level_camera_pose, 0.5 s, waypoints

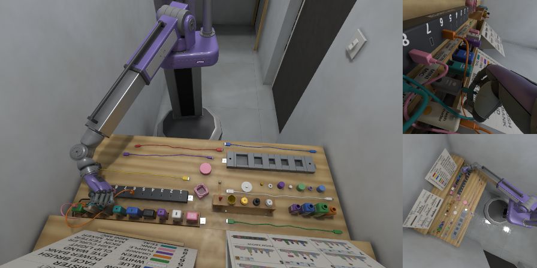R -401 774 170, -14 46 -88, 97 -11 -21, 0, tips 17 38 104, 20 55 103, 7 32 70, -8 29 64, -17 31 56. Base. Camera 891, -2 83 55, 100 2 0
R400693293486546412597489479000t500500500i500500500m500500500r500500500l500500500 B500500500

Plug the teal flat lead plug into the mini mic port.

R400695292484548414597492477000t505521484i504481485r500500499l500500501
